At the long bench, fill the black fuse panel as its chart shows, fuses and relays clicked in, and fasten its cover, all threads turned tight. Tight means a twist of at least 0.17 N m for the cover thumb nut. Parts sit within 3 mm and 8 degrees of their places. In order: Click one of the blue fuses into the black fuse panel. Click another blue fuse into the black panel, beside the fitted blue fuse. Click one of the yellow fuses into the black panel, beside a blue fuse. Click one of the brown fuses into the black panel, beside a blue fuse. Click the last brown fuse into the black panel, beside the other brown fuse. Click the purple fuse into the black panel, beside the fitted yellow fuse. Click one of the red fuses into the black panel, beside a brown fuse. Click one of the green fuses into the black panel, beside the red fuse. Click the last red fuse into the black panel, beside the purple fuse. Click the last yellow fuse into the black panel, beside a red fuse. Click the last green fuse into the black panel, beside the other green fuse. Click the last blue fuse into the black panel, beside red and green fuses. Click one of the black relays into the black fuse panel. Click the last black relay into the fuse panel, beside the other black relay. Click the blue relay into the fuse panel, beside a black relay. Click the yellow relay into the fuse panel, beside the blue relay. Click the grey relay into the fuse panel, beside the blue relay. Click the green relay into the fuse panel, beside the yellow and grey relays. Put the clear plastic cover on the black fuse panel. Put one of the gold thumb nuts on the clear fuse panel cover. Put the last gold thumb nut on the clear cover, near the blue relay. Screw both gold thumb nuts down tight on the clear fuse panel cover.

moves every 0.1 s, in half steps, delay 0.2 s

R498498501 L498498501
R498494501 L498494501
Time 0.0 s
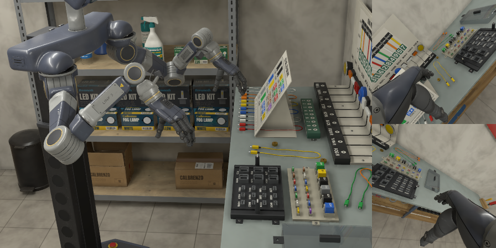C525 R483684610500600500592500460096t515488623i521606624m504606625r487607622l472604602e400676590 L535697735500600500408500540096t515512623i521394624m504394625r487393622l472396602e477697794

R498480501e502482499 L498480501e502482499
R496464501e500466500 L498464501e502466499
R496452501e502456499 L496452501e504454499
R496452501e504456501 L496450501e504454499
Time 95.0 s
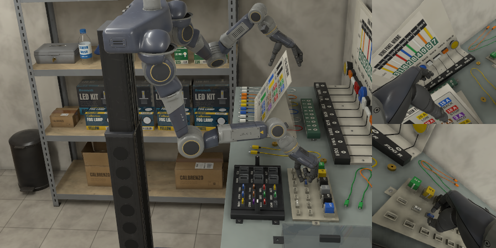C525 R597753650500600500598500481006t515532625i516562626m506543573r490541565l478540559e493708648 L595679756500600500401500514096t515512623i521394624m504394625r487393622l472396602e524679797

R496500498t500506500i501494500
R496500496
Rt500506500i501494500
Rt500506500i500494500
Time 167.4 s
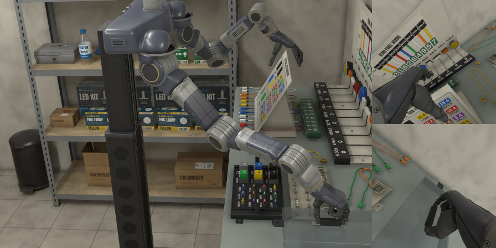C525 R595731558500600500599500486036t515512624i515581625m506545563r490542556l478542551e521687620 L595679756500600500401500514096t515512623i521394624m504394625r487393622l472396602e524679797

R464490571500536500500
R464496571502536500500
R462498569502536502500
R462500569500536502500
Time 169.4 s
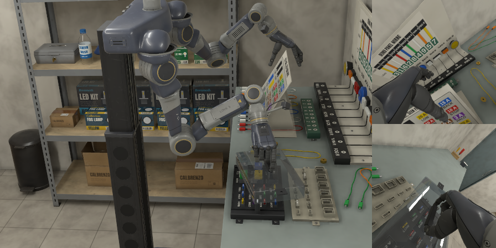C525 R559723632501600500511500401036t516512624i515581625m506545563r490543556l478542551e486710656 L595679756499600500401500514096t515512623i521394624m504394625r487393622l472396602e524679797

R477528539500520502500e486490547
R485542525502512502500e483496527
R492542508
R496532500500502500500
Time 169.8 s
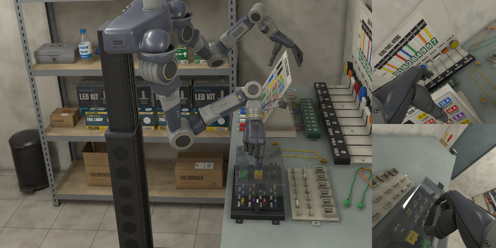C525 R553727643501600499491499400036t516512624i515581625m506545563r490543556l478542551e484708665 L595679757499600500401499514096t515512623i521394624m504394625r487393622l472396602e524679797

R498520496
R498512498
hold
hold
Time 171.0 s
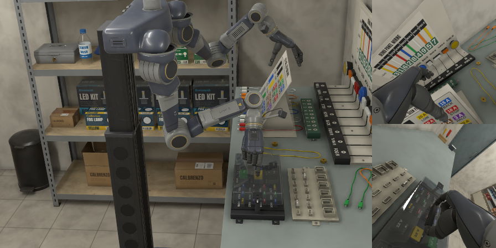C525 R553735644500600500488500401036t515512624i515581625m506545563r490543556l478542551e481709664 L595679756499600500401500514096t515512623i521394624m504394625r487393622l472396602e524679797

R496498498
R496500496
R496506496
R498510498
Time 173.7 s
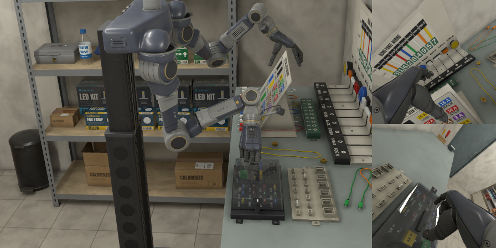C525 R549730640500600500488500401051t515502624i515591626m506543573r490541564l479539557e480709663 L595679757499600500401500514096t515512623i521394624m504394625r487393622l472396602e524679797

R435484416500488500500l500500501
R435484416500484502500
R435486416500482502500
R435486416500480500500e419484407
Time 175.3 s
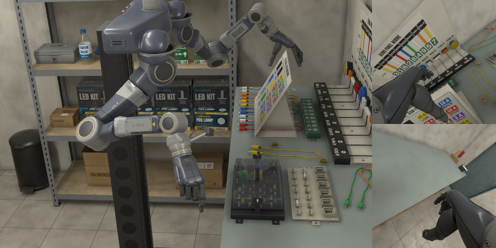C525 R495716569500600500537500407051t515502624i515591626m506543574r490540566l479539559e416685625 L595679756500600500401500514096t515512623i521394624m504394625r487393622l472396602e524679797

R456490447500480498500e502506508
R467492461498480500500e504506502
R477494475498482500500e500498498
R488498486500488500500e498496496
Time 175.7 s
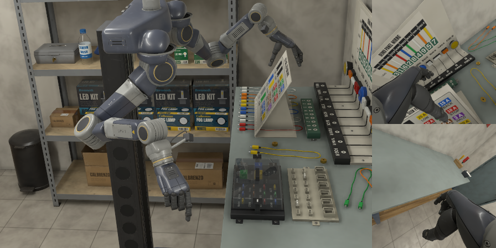C525 R485714555500600501550500413051t515502624i515591626m506543574r490540566l479539559e415684627 L595679756499600500401499514096t515512623i521394624m504394625r487393622l472396602e524679797

R494498496e498498498
hold
hold
hold
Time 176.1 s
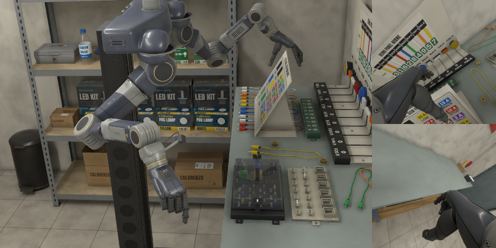C525 R483713552500600500556500417051t515502624i515591626m506543574r490540566l479539559e414683627 L595679756500600500401500514096t515512623i521394624m504394625r487393622l472396602e524679797

hold
R498500502
hold
R498500502
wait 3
Li499500500m500507500r500502500
Li497500500m500533494r500520501l501508504
Li495500500m501556473r501552487l503537506
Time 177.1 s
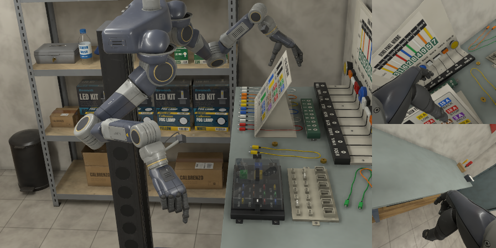C525 R483713553500600500556500417051t515502624i515591626m506543574r490540566l479539559e414683627 L595679756500600500401500514096t515512623i521394624m504394625r487393622l472396602e524679797

Li495500500m502552456r502563458l507561486
Lm502530460r502544447l507556457
Lm501509477r502516459l505528452
Lm501503491r501502485l501504470
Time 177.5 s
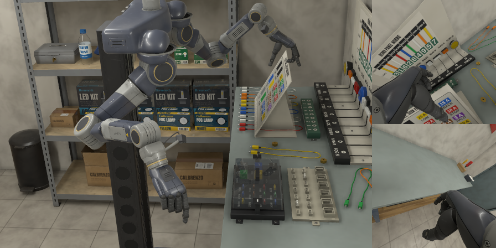C525 R483713553500600500556500417051t515502624i515591626m506543574r490540566l479539559e414683627 L595679756500600500401500514080t515512623i517395624m505439611r488430618l473418609e524679797

Lm500500494r500500498l500499493
Lm500500496r500500498l500500498
Lr500500498l500500498
L500496498r500500498l500500498
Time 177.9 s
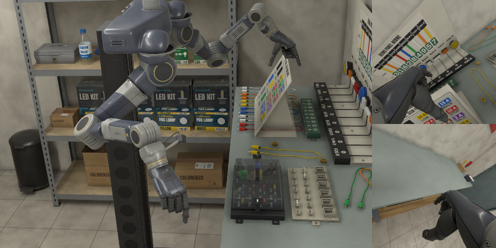C525 R483713553500600500556500417051t515502624i515591626m506543574r490540566l479539559e414683627 L595679756500600500401500514072t515512623i515395624m506457577r490460570l479461561e524679797

L502490496500502496500r500500498
L508482490500502492500e510504488
L511474484500504488500e517508477
L515466477500506486500e523508473
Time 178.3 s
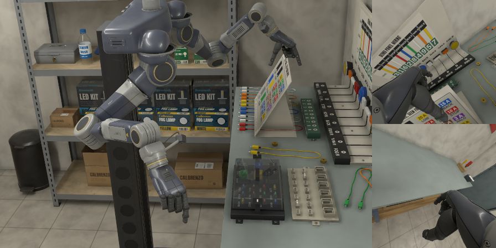C525 R483713553500600500556500417051t515502624i515591626m506543574r490540566l479539559e414683627 L595678756501600500401501514072t515512623i515395624m506456575r490460567l479461560e524678797

L517458473499504482500e527508467
L519450471497504480500e529508461
L521446467497506478500e530510453
L521442465497506476500e532512445
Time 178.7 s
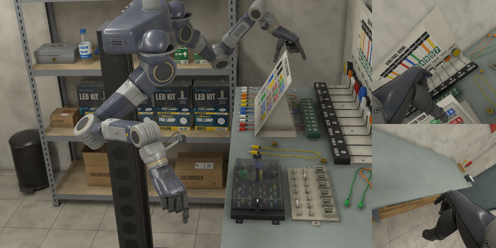C525 R483713553500600500556500417051t515502624i515591626m506543574r490540566l479539559e414683627 L599671751511599499402511517072t515512623i515395624m506457575r490460566l479461560e529680791

L517440465495504474500e532514437
L515438467493502474500e530514431
L513442470491500476500e527514425
L509448474489498478500e521514417
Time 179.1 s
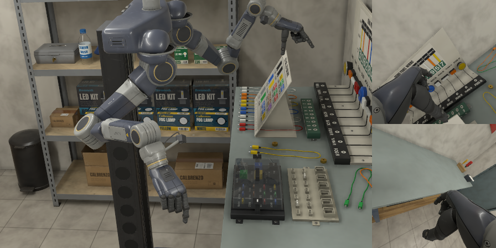C525 R483714553500600500556500417051t515502624i515591626m506543574r490540566l479539559e414683627 L605658743528596496406528520072t515512623i515395624m506457575r490460566l479461560e536682779

R498500502 L505456478489498480500e515514411
L503464484489496484500e511512410
L502478488490492488500e503512408
L500492490490492492500e493512406
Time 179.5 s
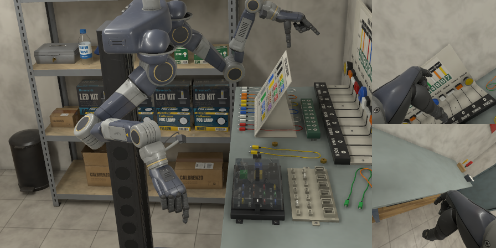C525 R483714553500600500556500417051t515502624i515591626m506543574r490540566l479539559e414683627 L608647737543589489412545517072t515512623i515395624m506457575r490460566l479461560e541685762

L496508492490492498500e485512404
L494524496490490502500e477512407
L492540498492490508500e471512411
L488552496494490512500e465510417
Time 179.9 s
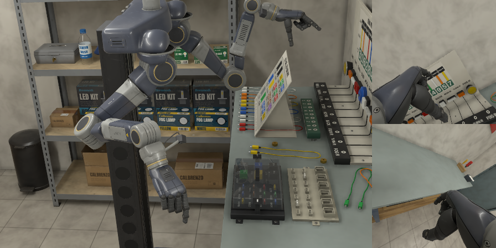C525 R483714553500600500556500417051t515502624i515591626m506543574r490540566l479539559e414683627 L609645734549586484414550509072t515512623i515395624m506457575r490460566l479461560e540687741

L482564497497490516500e457508423
L476572497501492520500e454506430
L472578497503494522500e452504436
L468580497505494524500e450504442
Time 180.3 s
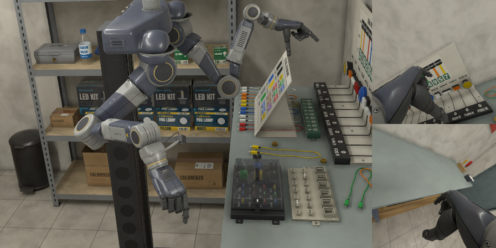C525 R483714553500600500556500417051t515502624i515591626m506543574r490540566l479539559e414683627 L606656733543589483410543500072t515512623i515395624m506457575r490460566l479461560e532690723

L464580497507494524500e450504450
L460578499509496526500e451504458
L458574499509498526500e455502466
L458568501509500524500e457502471
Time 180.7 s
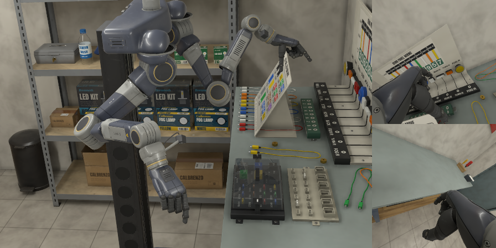C525 R483714553500600500556500417051t515502624i515591626m506543574r490540566l479539559e414684627 L599674732528595488404528497072t515512623i515395624m506457575r490460566l479461560e521691710

L458560503509500520500e461502475
L460550503509500518500e465502479
L466542505509500516500e471500485
L472534505506500514500e478500489
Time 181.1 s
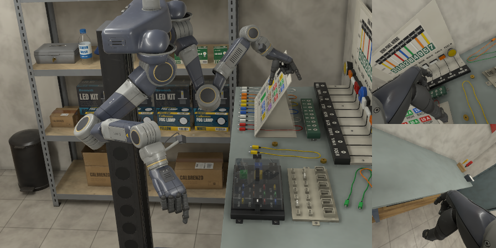C525 R483714553500600500556500417051t515502624i515591626m506543574r490540566l479539559e414683627 L590689732511599494401511497072t515512623i515395624m506457575r490460566l479461560e511692704

L478524505504500510500e484500493
L486514504502500506500e490500496
Le496500498
L496500502
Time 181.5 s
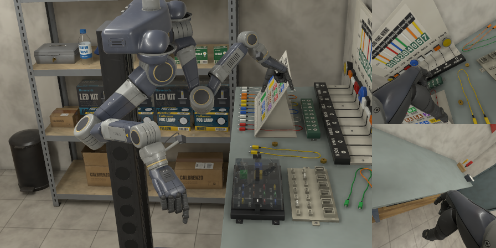C525 R483714553500600500556500417051t515502624i515591626m506543574r490540566l479539559e414683627 L583697732501600499400501498072t515512623i515395624m506457575r490460566l479461560e506692702

hold
hold
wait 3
L498500506
hold
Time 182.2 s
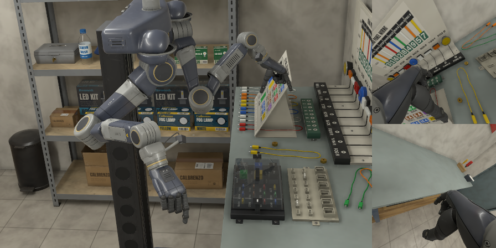C525 R483714553500600500556500417051t515502624i515591626m506543574r490540566l479539559e414683627 L583698732500600500400500498072t515512623i515395624m506457575r490460566l479461560e505692701

hold
hold
L498510502t500496501i500510502
L498524504t500488502i500517502
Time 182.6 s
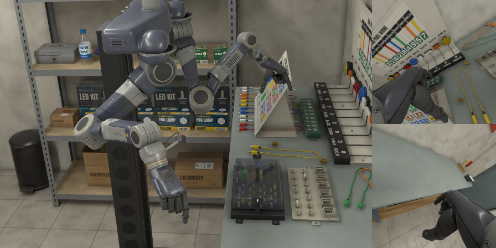C525 R483714553500600500556500417051t515502624i515591626m506543574r490540566l479539559e414683627 L583698733500600500400500498072t515512623i515395624m506457575r490460566l479461560e506692702

L498540504t500489501i500516501
L498554502500500500500t500487500i500512500
L498570502t500490500i500511500e453532528
L498582502t500489500i500512500e447534534
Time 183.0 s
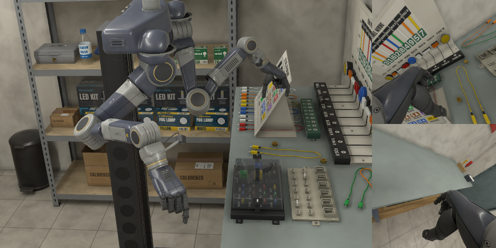C525 R483714553500600500556500417051t515502624i515591626m506543574r490540566l479539559e414683627 L583703733500600500400500498055t515503625i515410626m506457575r490460566l479461560e502695704

L498588502t500487500i500512500e445534542
R498498502 L498592504t500489500i500505500e448530546
L498592504t500490500i500504500e454526546
L498590502t500498500i500506499e459520541
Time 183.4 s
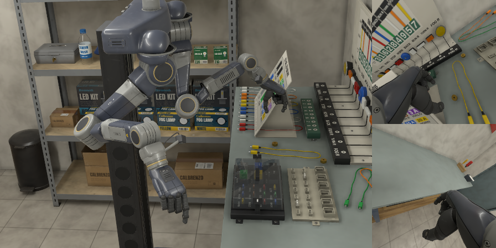C525 R483714553500600500556500417051t515502624i515591626m506543574r490540566l479539559e414684627 L582723733500600500400500498032t515487625i515425626m506457574r490460566l479461560e492702711

L500586502t501484497i502521495m500500497r500500498l500499498
L500578502t500500499i500502500m500499500r500500499l500499500
L498564502t501484496i501511497m500500499r500499498l500500499
L498550502t499505501i498488502m500500502r500500501l500501501
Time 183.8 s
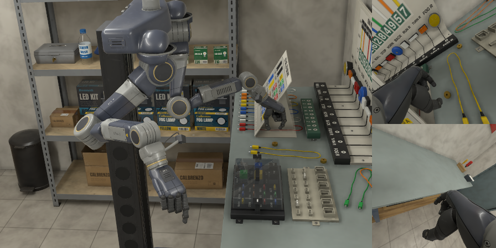C525 R483714553500600500556500417051t515502624i515591626m506543574r490540566l479539559e414683627 L582742733500600500400500498014t516476624i516437623m506457573r490460566l479461559e483707720

L498532502i499492501
L498518502m500500501
L500508502
hold
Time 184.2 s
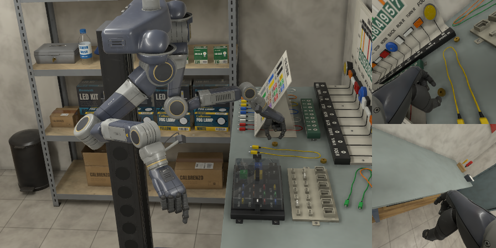C525 R483714553500600500556500417051t515502624i515591626m506543574r490540566l479539559e414683627 L582752733500600500400500498020t515477624i515429625m506457574r490460566l478461559e480708724

hold
hold
L498506500
L498514498
L498520498
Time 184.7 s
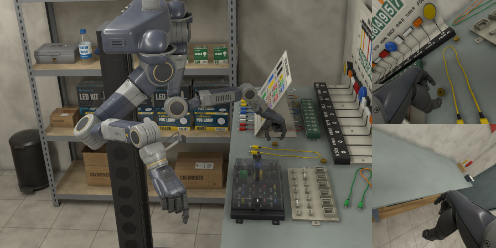C525 R483714553500600500556500417051t515502624i515591626m506543574r490540566l479539559e414683627 L583753733500600500400500498022t515479624i515428625m506456574r490460566l478461560e480708724

L498522498
L498516500
L500508502502500500500
hold
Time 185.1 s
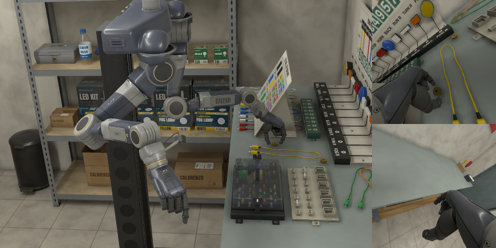C525 R483714553500600500556500417051t515502624i515591626m506543574r490540566l479539559e414683627 L582757732500600500400500498022t515479624i515428625m506456574r490460566l478461560e479708724

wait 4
L500500500
hold
hold
hold
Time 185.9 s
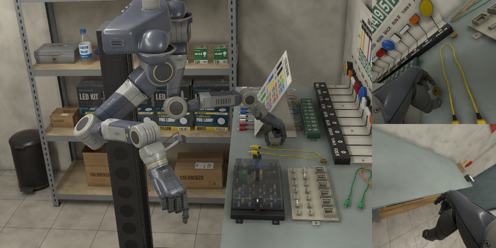C525 R483714553500600500556500417051t515502624i515591626m506543574r490540566l479539559e414683627 L582758732500600501400500498022t515479624i515428625m506456574r490460566l478461560e480708724

Lt500494500i500504500
hold
Li500504500
Lt500496500i500504500
Lt500496500i500504500
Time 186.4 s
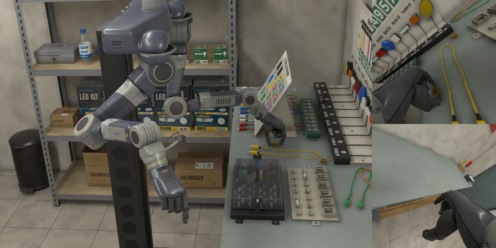C525 R483714553500600500556500417051t515502624i515591626m506543574r490540566l479539559e414683627 L582758732500600501400500498016t515474624i515430625m506457574r490460566l478461560e480708724

Li500504500
Lt500496500i500504500
Lt500501500i500505500
Lt500497499i500503499
L498500502t501493498i501507498m500500497r500500498l501499498
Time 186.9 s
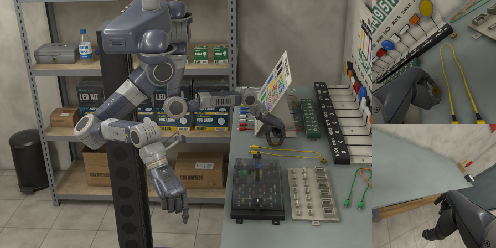C525 R483714553500600500556500417051t515502624i515591626m506543574r490540566l479539559e414683627 L582758732500600501400500498011t515471625i515434626m506457574r490460566l478461560e480708724

Lt501489497i501508497r500500497
Lm500500497l501499497
Lt501489498i501509498m500500497r500500497
Lm500500497r500500497l500500498
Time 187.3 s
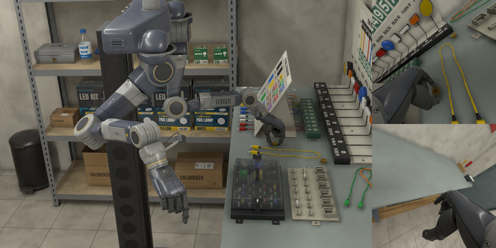C525 R483714553500600500556500417051t515502624i515591626m506543574r490540566l479539559e414683627 L582758732500600501400500498009t515470624i515436625m506456572r490460564l479460558e480708724

Lm500500497r500500497l500500498
Lt501490497i501510497m500500497r500500497l500500498
Lm500500497r500500497l500499498
Lm500500497l500499498
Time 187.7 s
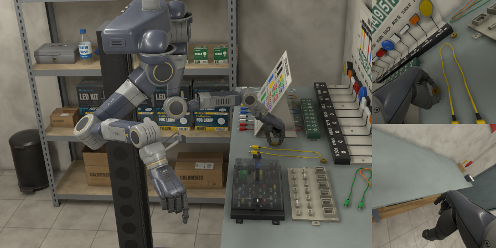C525 R483714553500600500556500417051t515502624i515591626m506543574r490540566l479539559e414683627 L582758732500600501400500498009t515469624i515436625m506456568r490460560l479460555e480708724

L498494502
L498486502m500500497r500499498l500499498
L498472502500502500500
L498456502
L500438502498504500500m500499499r499499499l500499499
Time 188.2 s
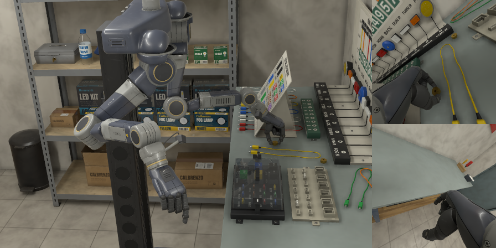C525 R483714553500600500556500417051t515502624i515591626m506543574r490540566l479539559e414683627 L582756732500600501400500498009t515470624i515436625m507456565r490460558l478459553e479708724

L500422502498508500500
L496418490500510500500
L489424466500510500500r500498499e511488470
L482444441500508500500
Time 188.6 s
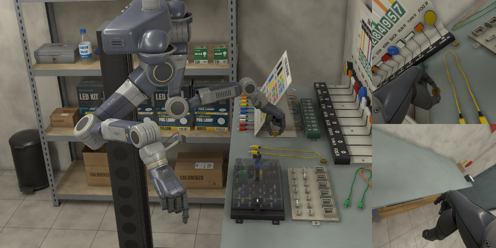C525 R483714553500600500556500417051t515502624i515591626m506543574r490540566l479539559e414683627 L582744732500600500400500501009t515470624i515436625m507455563r490459556l478458551e482708723

L475472419500508500500
L471494407500510500500
L471500405500510500500
L473500405498510502500
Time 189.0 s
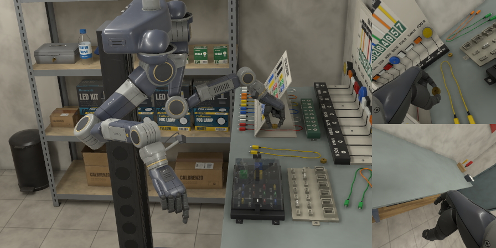C525 R483714553500600500556500417051t515502624i515591626m506543574r490540566l479539559e414683627 L580732722500600500400500507009t515470624i515436625m507455563r490457556l478458551e480705718

L473500403498510502500e477484473
L473500403500510500500e475482471
L471500403500510500500e479482475
L471498405500510500500e483482475
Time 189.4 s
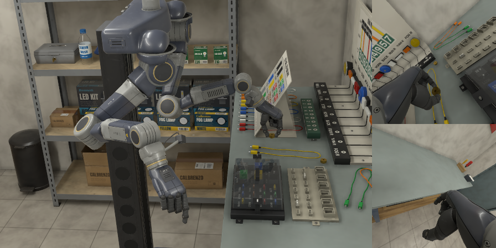C525 R482714553500600500556500417051t515502624i515591626m506543574r490540566l479539559e414683627 L574732701500600500401500515009t515470624i515436625m507455563r490457556l478458551e474703714

L473498405500510500500e485480473
L473500405498510500500e489478470
L473500403498508500500
L471500403500508500500
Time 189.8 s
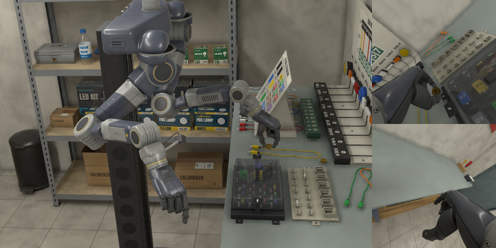C525 R483714552500600500556500417051t515502624i515591626m506543574r490540566l479539559e414683627 L568732679500600501402500522009t515470624i515436625m507455563r490457556l478458551e471699708

L473498405500510498500
L473498405498510498500
L471498405498510500500e503470464
L471498405500510500500e507466462
